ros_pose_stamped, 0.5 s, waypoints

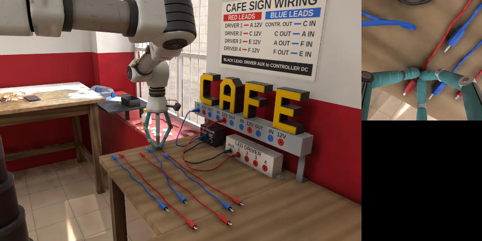R 544 57 12, 0 1 -100, -100 -2 0, 0, tips 0 -10 199, 1 1 199, -6 4 198. Base. Camera 54 -809 433, 54 78 -30, 82 -57 0
pose: {position: {x: 0.5445, y: 0.0566, z: 0.0116}, orientation: {x: -0.713, y: 0.702, z: 0.004, w: 0.001}}
gripper: {position: 0.0003}
thumb: {thumb_x: 0.0000, thumb_y: -0.0104, thumb_z: 0.1987}
index: {index_x: 0.0008, index_y: 0.0015, index_z: 0.1993}
middle: {middle_x: -0.0065, middle_y: 0.0039, middle_z: 0.1980}
base: {forward: 0.0000, left: 0.0000, turn_left: 0.000}

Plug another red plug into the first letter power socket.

pose: {position: {x: 0.5358, y: 0.0557, z: 0.0802}, orientation: {x: -0.636, y: 0.771, z: -0.001, w: 0.003}}
gripper: {position: 0.0072}
thumb: {thumb_x: 0.0000, thumb_y: 0.0026, thumb_z: 0.1945}
index: {index_x: -0.0163, index_y: -0.0087, index_z: 0.1902}
middle: {middle_x: 0.0078, middle_y: -0.0044, middle_z: 0.1919}
